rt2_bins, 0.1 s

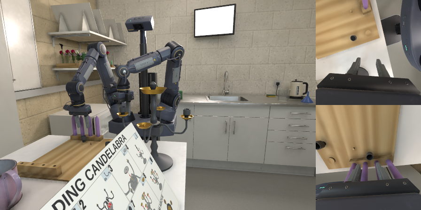R 376 -266 1008, -16 2 -99, -4 -100 -1, 47. L 392 -11 1086, -1 0 -100, -91 40 1, 47. Base. Camera 1299 324 1330, -97 -16 -20, -17 99 -1

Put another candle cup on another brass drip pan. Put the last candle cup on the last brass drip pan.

0 127 127 128 128 129 130 147 136 114 118 128 128 112 147 128 128 128
